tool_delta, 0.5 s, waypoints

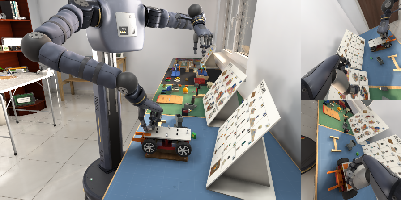R -7 361 715, -1 100 0, 77 1 64, 17, tips 15 32 124, 24 63 125, 7 63 125, -10 42 56, -22 42 51. L 240 113 1024, 1 100 0, -25 0 97, 46, tips 15 -5 124, 15 -88 125, 6 -44 74, -10 -40 66, -22 -39 60. Base. Camera 1216, 0 33 94, 100 0 0

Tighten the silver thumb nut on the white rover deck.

R503502501500500582485t502517494i499490497m499491496r500500500l501499501 L500500500500500500501t500501500m500500499r500500500l500499499 B500500500
